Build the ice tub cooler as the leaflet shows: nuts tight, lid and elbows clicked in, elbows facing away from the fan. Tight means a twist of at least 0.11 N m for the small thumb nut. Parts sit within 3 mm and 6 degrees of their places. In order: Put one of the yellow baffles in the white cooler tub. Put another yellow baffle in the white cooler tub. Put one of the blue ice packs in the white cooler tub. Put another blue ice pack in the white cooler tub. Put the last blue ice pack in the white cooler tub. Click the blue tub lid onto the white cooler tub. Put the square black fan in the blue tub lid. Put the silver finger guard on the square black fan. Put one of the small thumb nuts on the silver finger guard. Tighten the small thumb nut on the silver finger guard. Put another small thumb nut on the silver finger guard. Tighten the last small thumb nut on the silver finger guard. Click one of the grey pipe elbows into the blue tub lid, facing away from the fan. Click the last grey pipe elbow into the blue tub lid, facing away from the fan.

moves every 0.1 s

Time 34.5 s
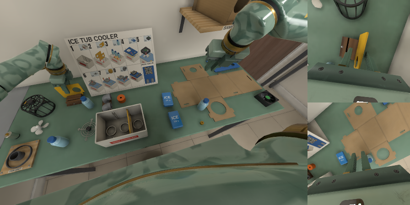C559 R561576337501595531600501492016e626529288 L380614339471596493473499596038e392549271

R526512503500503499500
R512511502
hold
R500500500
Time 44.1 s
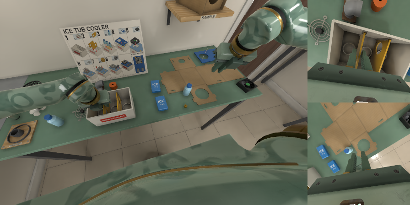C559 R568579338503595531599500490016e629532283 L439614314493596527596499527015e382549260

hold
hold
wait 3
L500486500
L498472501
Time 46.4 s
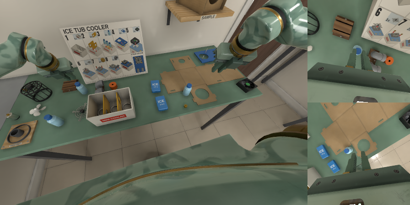C559 R568579338503595531599500490016e629532283 L392600347487594533593500536015e380542258

L500507500500500500529
L500514501
L501517501
L500516500501500501500
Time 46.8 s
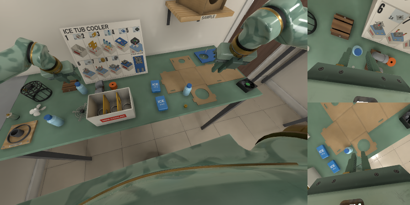C559 R568579338503595531599500490016e629532283 L392605347488594533593500536044e380545259

L500518499
L500519499
L500513500
hold
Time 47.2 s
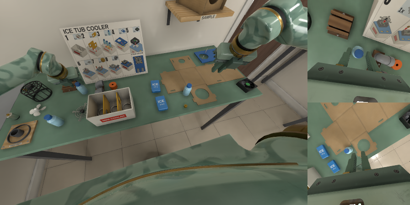C559 R568579338503595531599500490016e629532283 L392612347487593533593500536044e381548259

hold
hold
L500500499500500500475
hold
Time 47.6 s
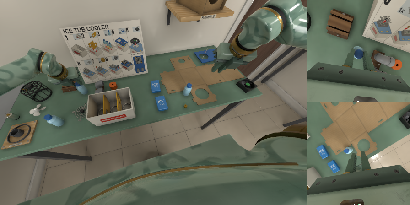C559 R568579338503595531599500490016e629532283 L392612347487593533593500536025e381548259

hold
hold
L500493500500500500493
L500480500500500500504
L503464499
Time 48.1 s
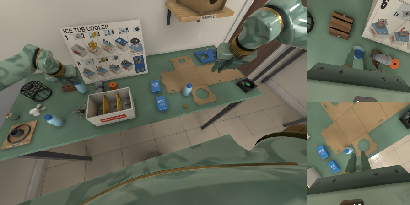C559 R568579338503595531599500490016e629532283 L392607347487593533593500536025e381547258

L506452496500501500500
L516451490
L529458482499502500500e495475495
L539470476499503500500e496480495
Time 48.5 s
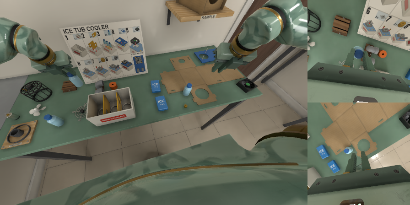C559 R568579338503595531599500490016e629532283 L399590343487593534594500535025e378537257

L546482472500504499500
L549489471500504499500
L550491470500504500500
L550491470499504500500
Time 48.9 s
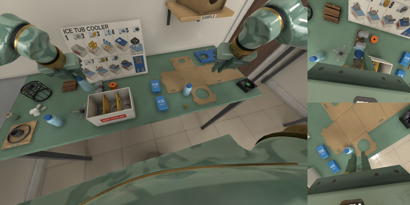C559 R568579338503595531599500490016e629532283 L421583330489593535596500529025e378533256

L551492470499504499500
L550492470500504499500
L550492470500504500500
L541498476500503500500
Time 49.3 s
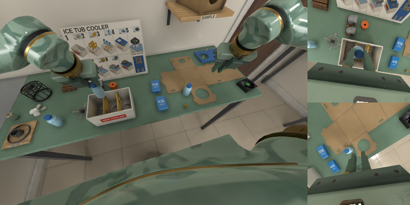C559 R568579338503595531599500490016e629532283 L442580318491593536597500524025e382530261

L527510484499502499500
L514514491
hold
L502501499
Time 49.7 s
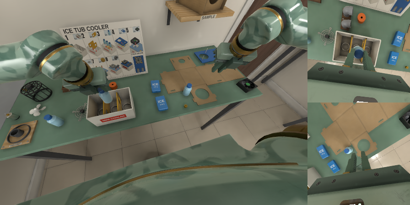C559 R568579338503595531599500490016e629532283 L447584315493593535597499522025e385532265

hold
hold
L500513500
L500527500500501500500
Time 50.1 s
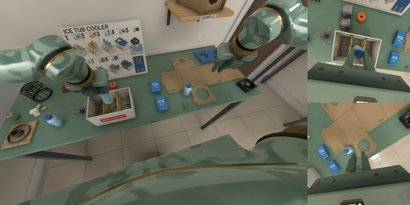C559 R568579338503595531599500490016e629532283 L447588315493593535597499522025e385533265

L500534500
L500533500
L501532500
L501531500
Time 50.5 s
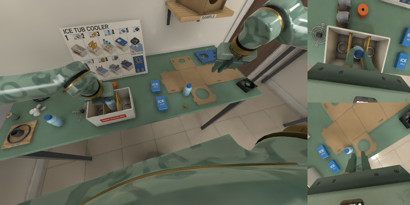C559 R568579338503595531599500490016e629532283 L447602316493593535598499522025e385542265

L500525500
L500517499
L500513499
L500510499
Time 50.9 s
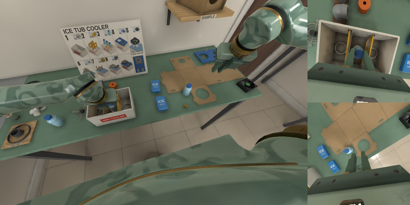C559 R568579338503595531599500490016e629532283 L447610315493593535598499521025e386547265

L500505500
L500501500
hold
hold
L500500500
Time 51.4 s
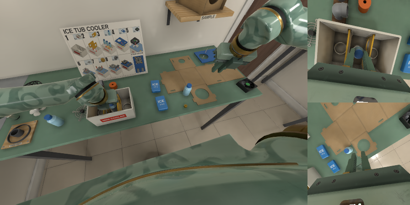C559 R568579338503595531599500490016e629532283 L447611315493593535598499521025e386548265

hold
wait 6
L500500500500500500510
L500500500500500500509
hold
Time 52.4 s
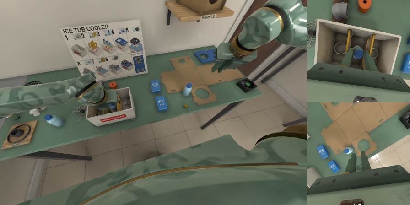C559 R568579338503595531599500490016e629532283 L447611316493593535598499521034e386548265

hold
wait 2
L499486499
L496472498
L486462495
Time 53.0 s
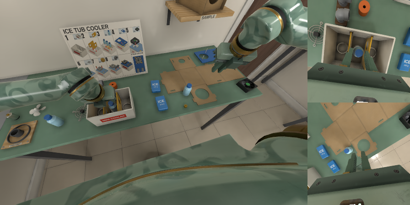C559 R568579338503595531599500490016e629532283 L446603315493593535598499521034e385545264

L473462492500499500500
L458473488499498500500
L449487485499497500500
L445497484499497500500
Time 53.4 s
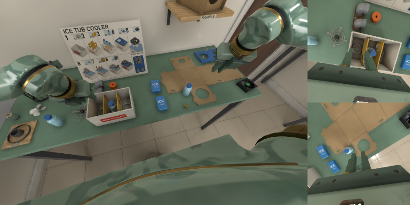C559 R568579338503595531599500490016e629532283 L428594310492594534597499525034e375538251

L444500484499497500500
L444500484
L444500484499498501500
L444501483499497501500
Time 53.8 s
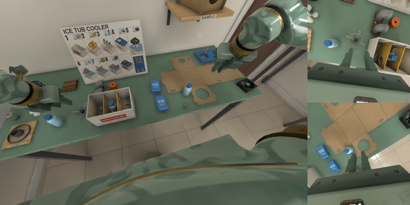C559 R568579338503595531599500490016e629532283 L404594303491594533596500527034e367538228

L445501484499497500500
L445501484500497500500
L448503485500497500500
L462510489
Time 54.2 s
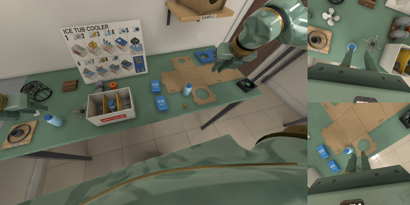C559 R568579338503595531599500490016e629532283 L381595296490594532595500531034e365537210

L479516494
L492512498
hold
L500500500
hold
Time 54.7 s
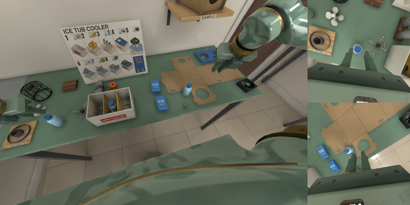C559 R568579338503595531599500490016e629532283 L378599295490594532595500531034e365538208

L500501500500499500510
L499507502
L498514504
L499518503
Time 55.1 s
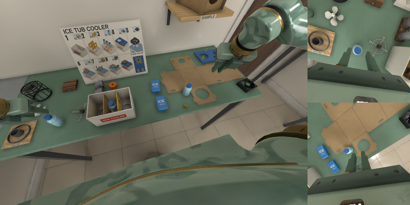C559 R568579338503595531599500490016e629532283 L377602296489594531595500532044e365539209

L500519501
L500520499
L500520499
L500512500
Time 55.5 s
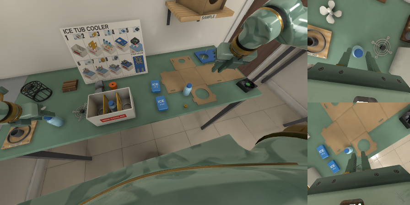C559 R568579338503595531599500490016e629532283 L377611296489594531595500532044e365541211

L500504500
hold
hold
L500499499500500500475
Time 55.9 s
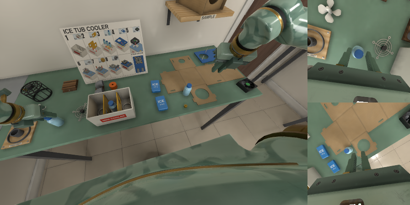C559 R568579338503595531599500490016e629532283 L377612296489594531595500532044e365541211

hold
L501499500
hold
L500497500
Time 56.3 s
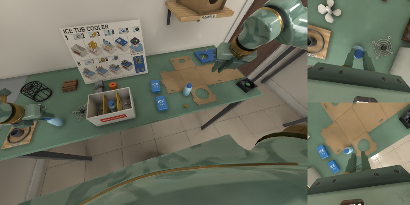C559 R568579338503595531599500490016e629532283 L377612296489594531595500532025e365541211

L501486500500500500493
L504473501500500500504e500492500
L514462503e499488502
L525457506500499500500
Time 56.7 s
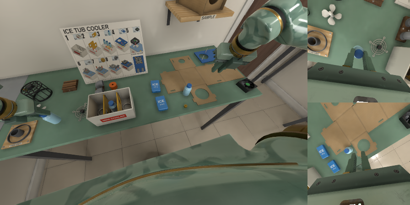C559 R568579338503595531599500490016e629532283 L378605297489594531595500532025e365538211

L537463509
L546472512499499500500
L551479514500498500500
L553483514
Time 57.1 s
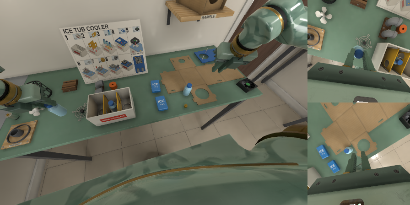C559 R568579338503595531599500490016e629532283 L398589302488594531594500535025e366535223

L553484514500499500500
L553483513500499500500
L552484513500499500500
L549486513501499500500
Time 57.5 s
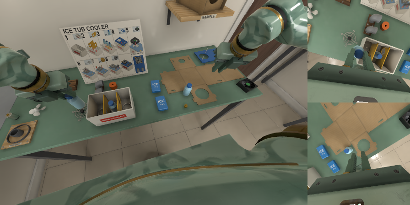C559 R568579338503595531599500490016e629532283 L420582308488594531593500536025e371532244

L537498510500499499500
L522509505500499499500
L509509502
hold
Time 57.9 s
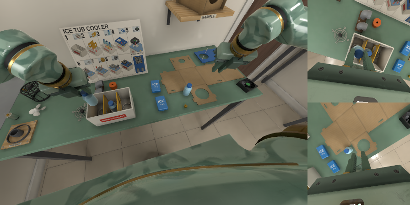C559 R568579338503595531599500490016e629532283 L431584311488594531593500538025e377532254

hold
hold
L499513499
L499527499
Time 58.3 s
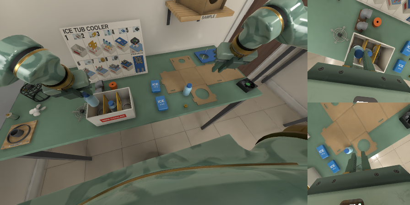C559 R568579338503595531599500490016e629532283 L431588311488594531593500537025e377533254

L499534499
L499533500
L500532499e501514500
L500531499
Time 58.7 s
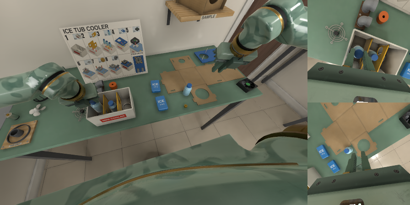C559 R568579338503595531599500490016e629532283 L431602311488594531593500537025e377541254

L500524499
L500518499
L500513499
L500510500
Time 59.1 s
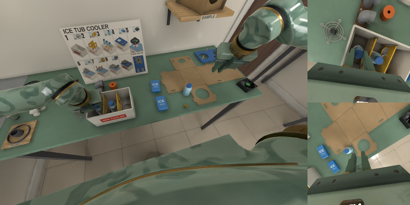C559 R568579338503595531599500490016e629532283 L431610311488594531593500537025e378546254

L500505500
hold
hold
L499500500500500500510
L500500500500500500509
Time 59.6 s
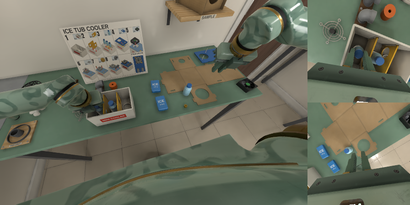C559 R568579338503595531599500490016e629532283 L431611311488594531593500537035e378546254

hold
L500499499
hold
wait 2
R489511503500497500529 L500486500
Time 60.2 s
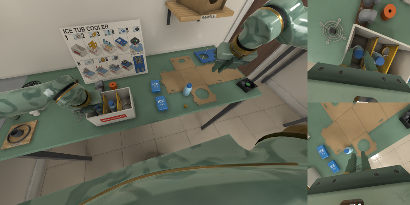C559 R568579338503595531599500490016e629532283 L431611311488594531593500537034e378546254

R477523507501493500500 L498472498
R466533511502490500500 L490460494499498500500
R461538511502488500500 L481456488499496500500
R466536509501489500500 L470460481499494500500
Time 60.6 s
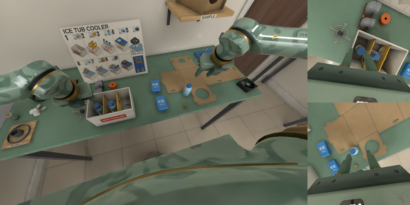C559 R558590342500595532600500501045e622532294 L428598309487594531592500539034e374538250

R476528506501493500500 L461469475499492500500
R488515502501496501500 L456476471499491500500
L454480470499490500500
R500500499 L453481470499490500500
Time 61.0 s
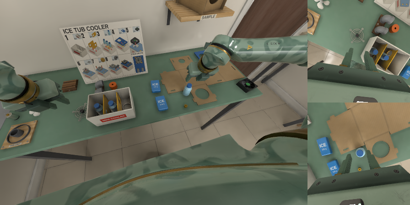C559 R550600344497594533599500510045e618534299 L409584297484595528586500551034e367533230

L453482470499490500500
R500500500 L453482470499491500500
L456484472499491500500
L467496479499493500500
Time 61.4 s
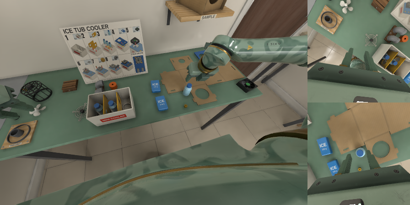C559 R550600344496594533599500510045e618534299 L390577285481595525578499562034e365533208

L479508487499495500500
L490509493
hold
hold
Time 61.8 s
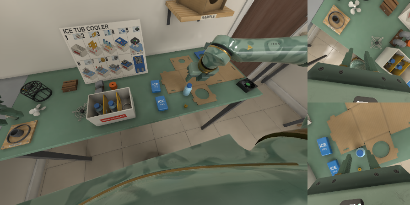C559 R550600344496594533599500510045e618534299 L384579281480595523576500565034e366534202

hold
R501507500
R501514500
R501517500
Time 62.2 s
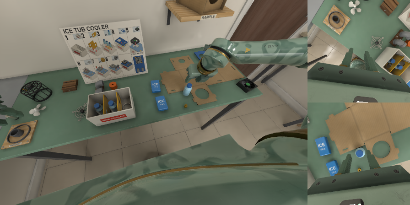C559 R550603344496594533600500510045e618535300 L384579281480595523576500565034e366534202

R501517500
R500519500e496503504
R500520500
R500512500
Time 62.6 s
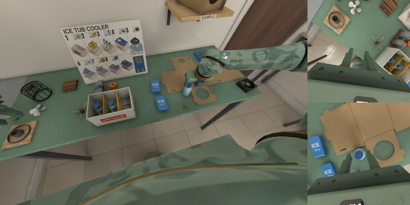C559 R550611344497594533599500510045e616537301 L384579281480595523576500565034e366534202

hold
hold
hold
R500500499500500500475
